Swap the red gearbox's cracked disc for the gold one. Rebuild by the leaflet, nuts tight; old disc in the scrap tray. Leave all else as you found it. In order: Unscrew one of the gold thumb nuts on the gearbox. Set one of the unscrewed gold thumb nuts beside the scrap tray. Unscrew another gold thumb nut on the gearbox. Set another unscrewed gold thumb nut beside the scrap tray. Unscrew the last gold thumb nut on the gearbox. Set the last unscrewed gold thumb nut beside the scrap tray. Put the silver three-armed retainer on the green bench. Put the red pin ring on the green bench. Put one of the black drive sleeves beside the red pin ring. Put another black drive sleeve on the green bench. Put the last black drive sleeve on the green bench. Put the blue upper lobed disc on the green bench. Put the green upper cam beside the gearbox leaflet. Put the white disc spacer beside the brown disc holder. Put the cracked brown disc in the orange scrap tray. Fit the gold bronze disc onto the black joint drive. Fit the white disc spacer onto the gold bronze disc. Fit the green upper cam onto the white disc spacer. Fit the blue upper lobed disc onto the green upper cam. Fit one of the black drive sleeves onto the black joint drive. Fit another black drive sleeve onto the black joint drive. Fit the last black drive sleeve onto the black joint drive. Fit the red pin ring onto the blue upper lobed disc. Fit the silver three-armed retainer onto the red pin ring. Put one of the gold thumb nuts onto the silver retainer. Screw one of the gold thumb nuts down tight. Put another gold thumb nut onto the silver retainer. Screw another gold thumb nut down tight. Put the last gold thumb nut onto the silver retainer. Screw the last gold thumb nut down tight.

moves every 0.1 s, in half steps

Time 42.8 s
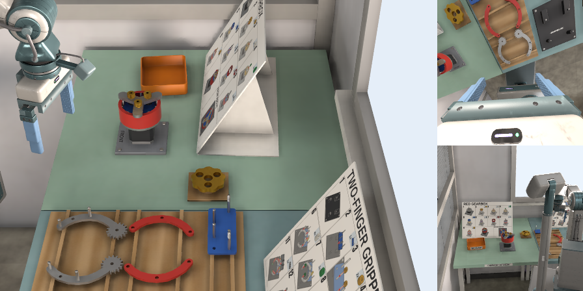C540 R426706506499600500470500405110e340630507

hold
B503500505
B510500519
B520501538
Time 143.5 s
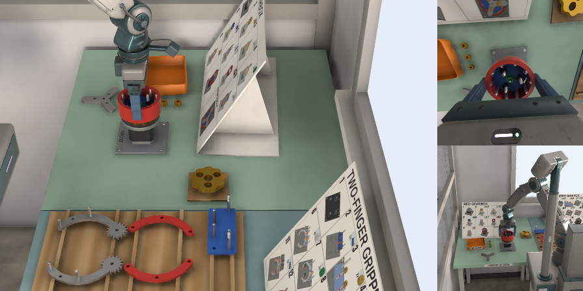C540 R455751588500600500500500400098e408630547

R500438500
R495442496
R480452479
R459464459
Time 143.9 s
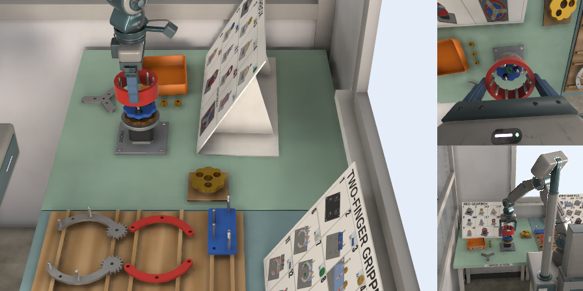C540 R453739586500600500500500400098e402624541

R439480438
R425494425
R423512421
R424528423
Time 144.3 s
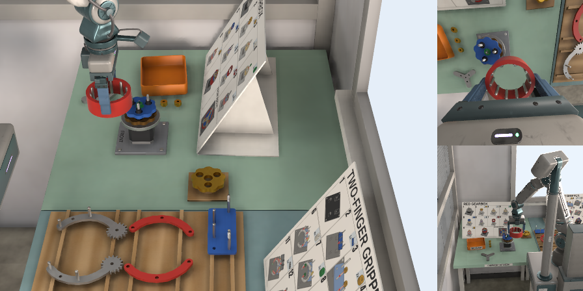C540 R439738571501600500500500400098e391616532

R432550430
R439566438
R452584451
R464594463
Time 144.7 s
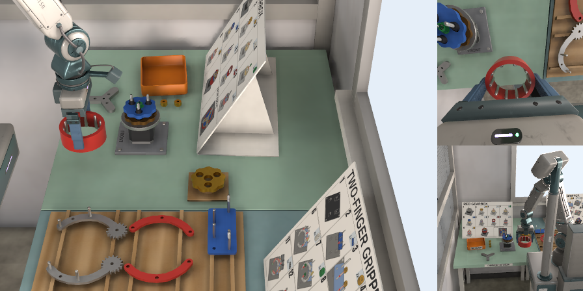C540 R426752558500600500500500400098e392616531

R478594476
R486584487
R494560494
R499538498
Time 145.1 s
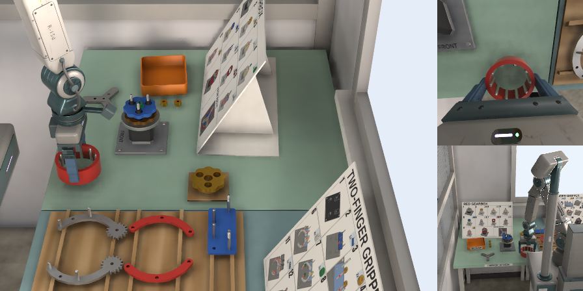C540 R422770554500600500500500400098e405625541

R500522500
R500516500
R500510500
R500504500500500500512
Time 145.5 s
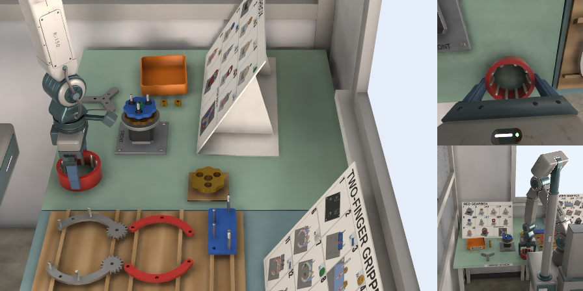C540 R422774554500600500500500400098e408628544

hold
hold
hold
hold
hold
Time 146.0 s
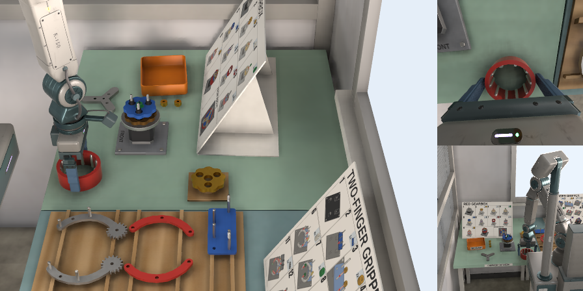C540 R422774554500600500500500400110e409629544

R500484500
R500468500
R499452498
R501440502500502500460
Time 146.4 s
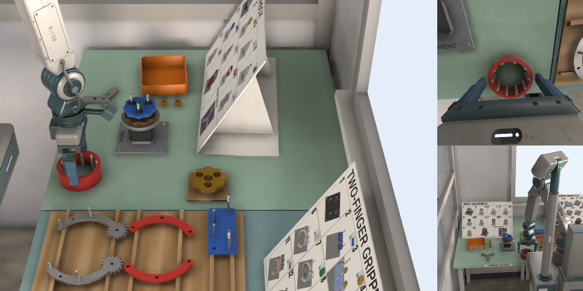C540 R422768554500600500500500400110e404624540

R510424515500510500460
R521414530500516500460
R538416548500520500460
R548426563500522500461
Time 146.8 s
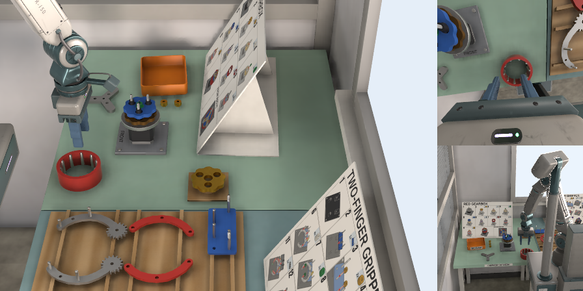C540 R427751560501600500490500401031e391616533

R557442574501522502500
R562454580501520502500
R567470584500520500500e533522535
R568484586500520500500e540530544
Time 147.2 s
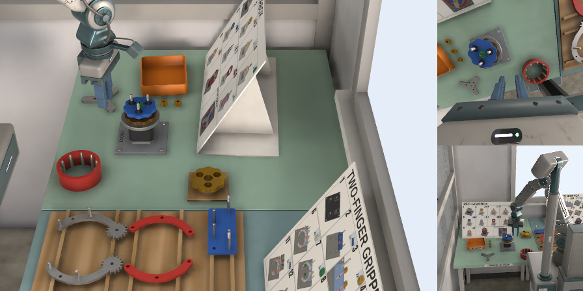C540 R440741577500600500474500403022e393618537

R559504575500518500500e540536549
R547522561500514500500
R528532535
R511536512
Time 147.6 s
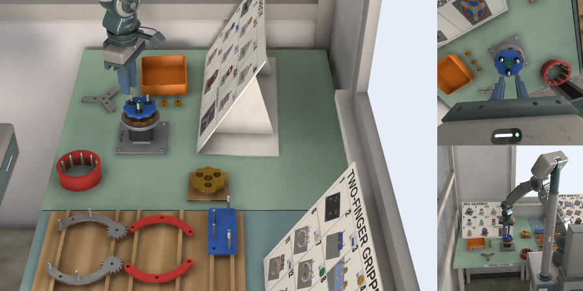C540 R450744590500600499464499407022e401626547

R503536501
R500534500
R500528500
R499520498
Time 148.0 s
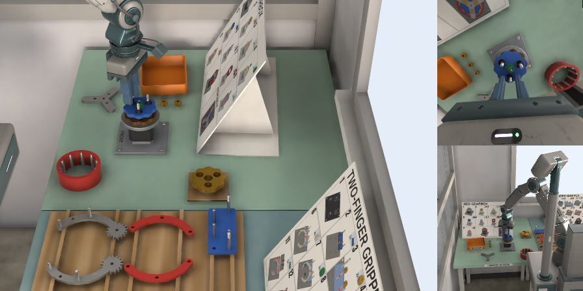C540 R450751591500600500464500407022e404629550

R499512498
hold
hold
R499498498500500500487
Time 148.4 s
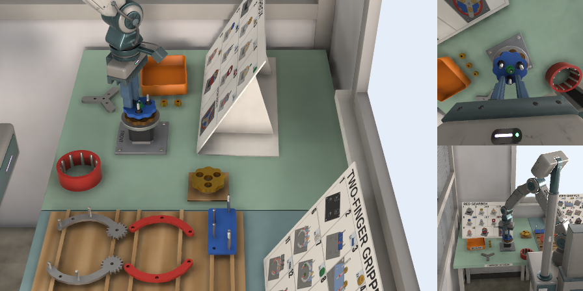C540 R450753591500600500464500407022e405630550

hold
R500500500
hold
hold
R500500500500500500497
R500500500500500500506
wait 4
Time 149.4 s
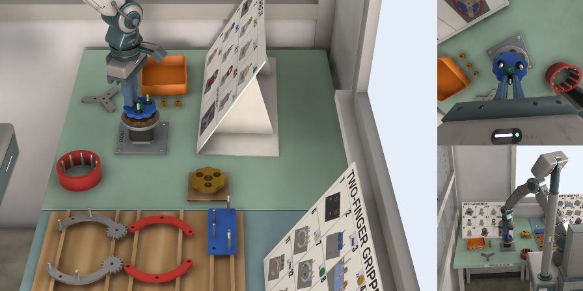C540 R450753591500600500464500407011e405630550

R500486500
R500470500
R500456500
R500448500
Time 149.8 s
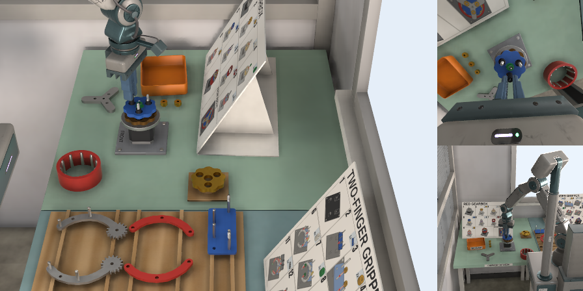C540 R450748591500600500464500407011e403627548

R499442498
R498442496
R498448488500496500500
R499456473500492500500
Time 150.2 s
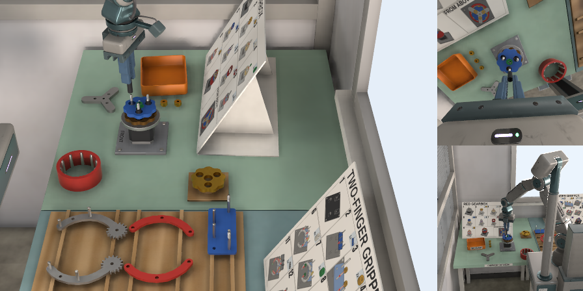C540 R450736589500600500466500406011e398622543

R495482446500488500500
R493510421500484500500
R492536411500482500500
R491552409500482500500
